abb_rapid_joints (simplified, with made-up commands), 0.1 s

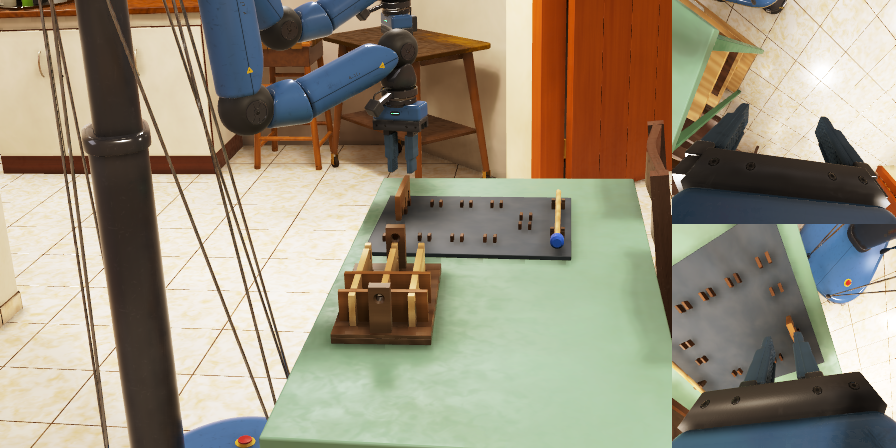R joints -15 -3 110 -1 -107 -36, 404 -133 119, 0 -1 -100, -77 63 -1, 28. L joints 17 26 88 0 -114 -17, 555 358 208, 0 0 -100, 0 100 0, 94. Torso joints 845. Base. Camera -169 -1976 705, 22 92 -34, 97 -25 -6
T_ROB_R: MoveAbsJ [-14.8,-2.5,109.6,-0.7,-107.4,-36.1], v10, fine, tool0;
T_ROB_R: g_MoveTo 28.0;
T_ROB_L: MoveAbsJ [16.7,25.7,87.9,-0.1,-113.6,-16.7], v10, fine, tool0;
T_ROB_L: g_MoveTo 94.0;
Set_torso [845.0];
Set_base [0.0,0.0,0.0];

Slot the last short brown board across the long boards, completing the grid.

T_ROB_R: MoveAbsJ [-21.5,2.4,102.6,0.3,-105.1,-38.1], v400, fine, tool0;
T_ROB_L: MoveAbsJ [16.7,25.6,88.0,0.0,-113.6,-16.7], v10, fine, tool0;
Set_base [0.0,-0.1,0.0];
